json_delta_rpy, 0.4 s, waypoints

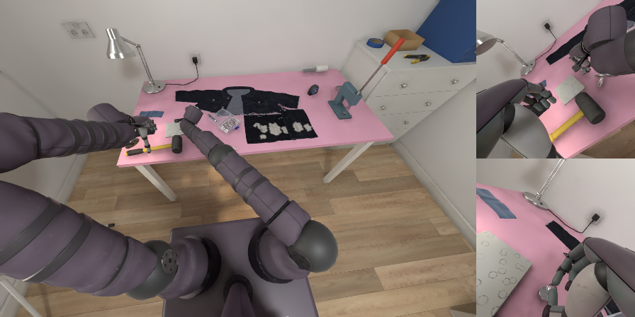R 836 192 30, 22 11 -97, 95 18 24, 0, tips 17 30 122, 17 51 123, 7 36 68, -9 35 59, -22 34 53. L 564 323 202, 0 0 -100, -100 0 0, 114, tips 15 24 137, 21 -109 141, 4 -109 140, -13 -110 136, -28 -111 118. Camera 43 -6 773, 54 -7 -84, -12 -99 0

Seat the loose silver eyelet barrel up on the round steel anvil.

{"right": {"position": {"x": 6.1, "y": 2.9, "z": -10.7}, "rotation": {"roll": 0.5, "pitch": -0.6, "yaw": 0.0}, "thumb": {"thumb_x": 0.0, "thumb_y": 3.2, "thumb_z": -1.3}, "index": {"index_x": 0.3, "index_y": -4.0, "index_z": -2.0}, "middle": {"middle_x": 0.0, "middle_y": 0.0, "middle_z": -0.1}, "ring": {"ring_x": 0.0, "ring_y": 0.0, "ring_z": -0.1}, "little": {"little_x": 0.0, "little_y": 0.0, "little_z": -0.1}}, "left": {"position": {"x": -0.2, "y": -0.1, "z": -0.1}, "rotation": {"roll": 0.1, "pitch": -0.1, "yaw": 0.0}}}
